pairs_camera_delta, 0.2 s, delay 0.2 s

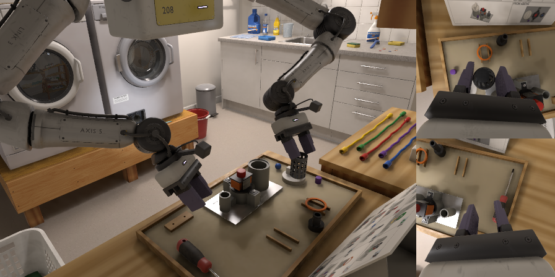R -19 132 668, 59 79 14, -35 41 -84, 34. L 263 36 849, 34 92 -18, -88 24 -41, 44. Base. Camera 570, -4 -90 -43

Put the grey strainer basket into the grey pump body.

R: position x=+0 y=+0 z=+0 | L: position x=-87 y=-42 z=+12 rotation rx=+0.0 ry=-1.3 rz=-0.6 grip=-3 | base forward=+0 left=+0 turn_left=+0.0
